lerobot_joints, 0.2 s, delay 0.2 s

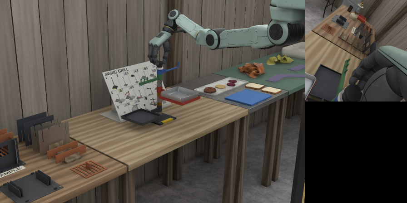R joints 17 71 37 41 -105 -80, 796 -78 339, 0 3 -100, 25 97 3, 35, tips 19 23 149, 31 77 150, 8 77 150, -13 48 79. Torso joints 630. Base. Camera -569 1681 887, 59 -74 -33, -78 -63 0
{"j1.pos": 16.6, "j2.pos": 70.7, "j3.pos": 36.9, "j4.pos": 40.5, "j5.pos": -105.0, "j6.pos": -80.2, "grip.pos": 30, "thumb_x.pos": 19.2, "thumb_y.pos": 23.1, "thumb_z.pos": 148.8, "index_x.pos": 30.9, "index_y.pos": 77.2, "index_z.pos": 149.9, "middle_x.pos": 7.9, "middle_y.pos": 77.2, "middle_z.pos": 149.8, "ring_x.pos": -13.4, "ring_y.pos": 48.1, "ring_z.pos": 79.5, "t1.pos": 630.4, "forward.pos": 0.0, "left.pos": 0.0, "turn_left.pos": 0.0}

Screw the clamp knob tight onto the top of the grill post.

{"j1.pos": 16.9, "j2.pos": 62.8, "j3.pos": 54.0, "j4.pos": 39.6, "j5.pos": -103.5, "j6.pos": -64.0, "grip.pos": 14, "thumb_x.pos": 22.6, "thumb_y.pos": 56.2, "thumb_z.pos": 139.8, "index_x.pos": 28.6, "index_y.pos": 63.6, "index_z.pos": 145.6, "middle_x.pos": 7.4, "middle_y.pos": 63.1, "middle_z.pos": 144.1, "ring_x.pos": -13.4, "ring_y.pos": 48.6, "ring_z.pos": 76.0, "t1.pos": 630.4, "forward.pos": 0.0, "left.pos": 0.0, "turn_left.pos": 0.0}
